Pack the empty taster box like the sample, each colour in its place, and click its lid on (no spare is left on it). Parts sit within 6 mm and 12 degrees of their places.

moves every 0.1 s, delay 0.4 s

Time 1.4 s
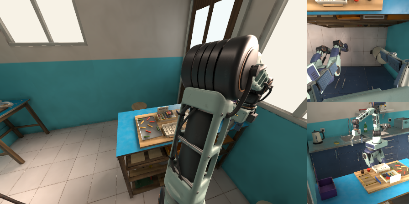C531 R599601341501600500587499549138e527507296

hold
B500499499
B502495497
B503491495
B505486493
B506482490
B508477488
B509474486
B510471484
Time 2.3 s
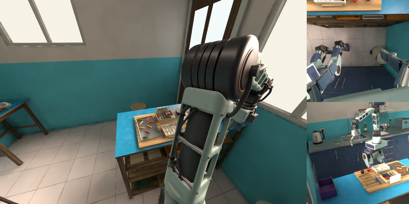C531 R599601341501600500587499549138e527507296

B511469483
B511466482
B512464481
B512464480
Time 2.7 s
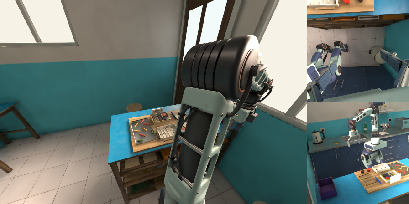C531 R599601341501600500587499549138e527507296

B513463479
B513462479
B512463480
B511465481
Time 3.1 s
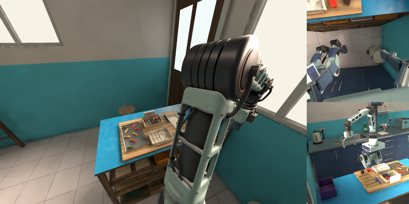C531 R598602341501600500587499549138e529507297

B511467482
B511469483
B510473485
B508476487
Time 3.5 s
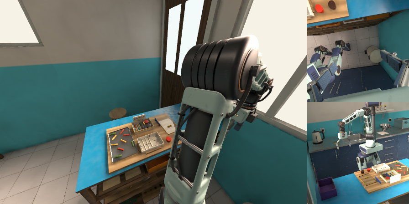C531 R599601341501600500587499549138e527507296

B507479489
B505484491
B504488493
B503492496
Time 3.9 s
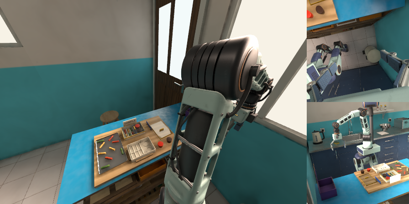C531 R599602341500600500587500549138e528507297

hold
hold
hold
hold
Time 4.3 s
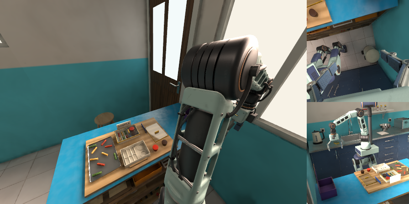C531 R599601341501600500587500549138e527507296

hold
R492501501500501500460
R481503503500502501460
R466505505500504500460
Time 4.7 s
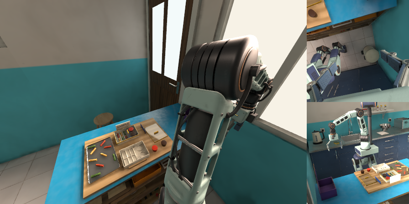C531 R599601341501600500587499549138e527507296

R455508507500505500460
R448508508500506500460
R447509508499506500460
R447509508499506501460
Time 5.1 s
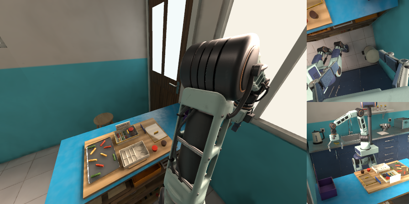C531 R593602342500600500588500547119e524506291

R447509509500506501460
R447508508500506500467
R446509508500507501500
R447509508500507501500
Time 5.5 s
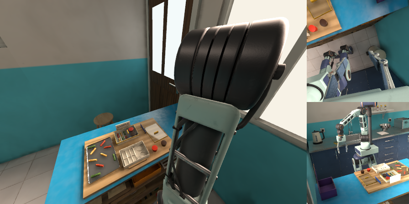C531 R570606346501600500592499539061e520503281

R447509509500506501500
R446509508500506501500
R447509508500507501500
R447509508500507501500
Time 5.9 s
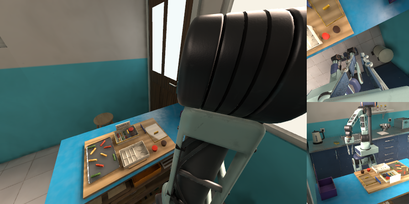C531 R550610350501600500595499531021e519503277

R447509509501506501500
R447509509501506501500
R446509509500506501500
R447509508500506501500
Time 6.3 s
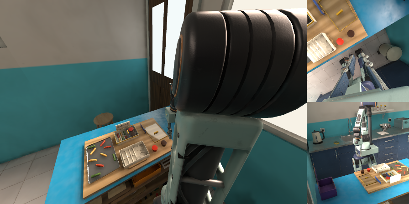C531 R526614354501600499598499521021e516503277

R447509508500506501500
R446509508500507501500
R446509509500507500500
R447509509500506500500
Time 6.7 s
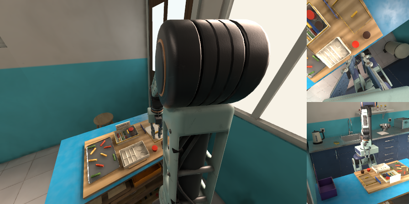C531 R500618358501600500599499511021e509504285

R448509508501506501500
R446510508501506501500
R447509509500506501500
R447509509500506501500
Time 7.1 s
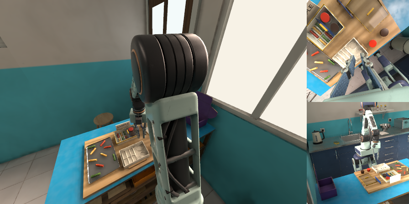C531 R476622362501600499600499501021e500507294

R448509509501506501500
R447510508501506501500
R447510509500506501500
R448513509500506501500
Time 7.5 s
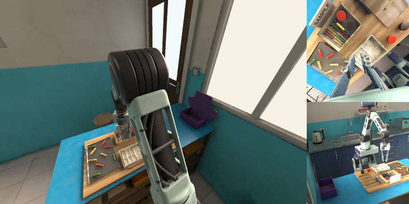C531 R455626366501600499600499492021e491512300

R449516508501506501500
R452523507501506501500
R457529507501506501500
R469534506500506501500
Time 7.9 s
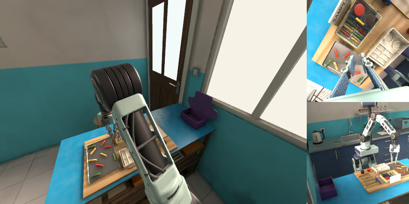C531 R429631371501600499598499482021e474524309

R483534503500505501500
R494526502
R499516501
R501507500
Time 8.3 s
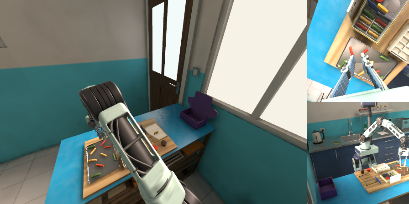C531 R409642374501600500596499473021e461538315

hold
hold
R500500500
R500501501
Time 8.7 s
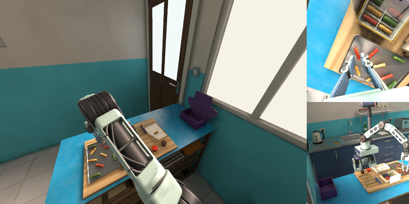C531 R406652374500600499595500470021e458542316

R501503504500499500500
R502504507
R501506506500499500500
R500507502
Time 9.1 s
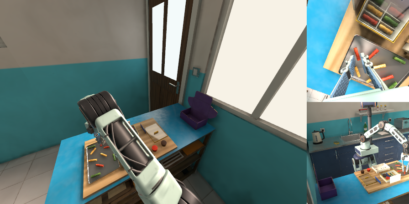C531 R406652375500600500595500470021e458542316

R500506500
R500504499
R500503500
hold
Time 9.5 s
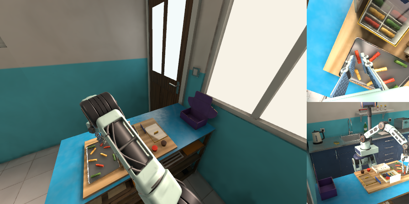C531 R406654377500600500596500471021e458544318

hold
R500500500500500500491
hold
hold
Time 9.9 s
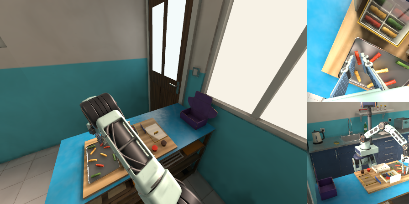C531 R407656377500600500596500471021e458545318

hold
R500498500
R500491500
R501482499500499500500
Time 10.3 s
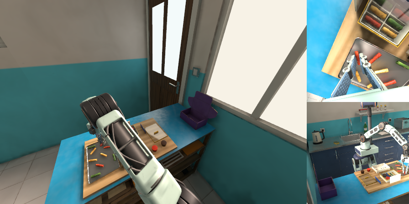C531 R407656377500600500596500471013e457545318

R509474496500493500500
R518471491500486500500
R529477487500483500500
R537486483500483500500
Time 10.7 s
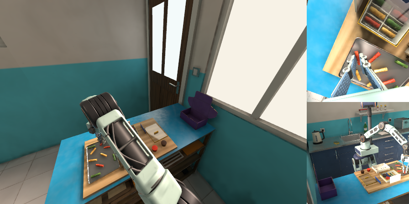C531 R407652376500600500596500472012e459543317

R540494481500482499500
R540498481500482499500
R541500481499482500500
R541500481499483500500
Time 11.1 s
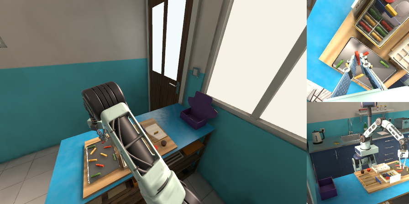C531 R416643372500600500600500491012e465533314

R541501482500483499500
R538502482500483499500
R534505484499485499500
R527508487499488500500
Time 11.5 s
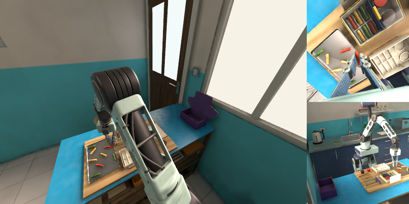C531 R434642363499600500598501519012e477521309

R517509492500492500500
R508508497500495499500
hold
R500502500
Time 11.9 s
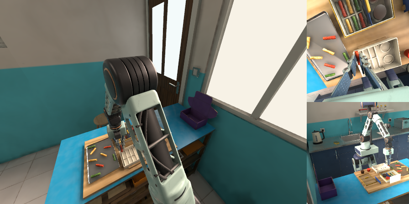C531 R450644356500600500591500542012e487515304

hold
hold
R498503498499500501500
R497506497498500503500
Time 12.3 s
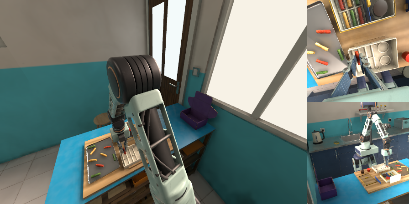C531 R453646354500600500588500548012e489514304

R498510499498500504500
R500511500497500505500
R501511500497500505500
R501511501498500504500
R500509501
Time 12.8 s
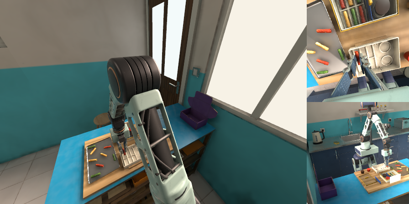C531 R452648354498600499588502548012e489515305

R500506500500500501500
R500503500
R500501500500500500503
hold
